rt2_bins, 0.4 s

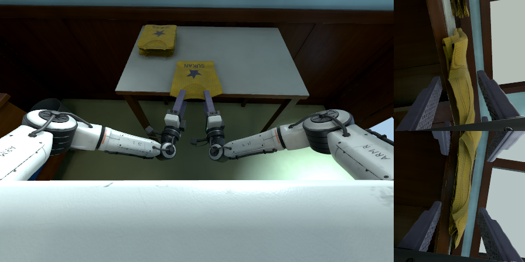R 583 -42 765, 99 15 0, 0 0 100, 60. L 586 59 765, 98 -21 0, 0 0 100, 60. Base. Head 0 60. Camera 137 0 1256, 50 0 -87, 0 -100 0

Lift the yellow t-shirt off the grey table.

0 142 128 128 126 127 128 135 141 128 128 128 126 128 136 128 128 128 128 128
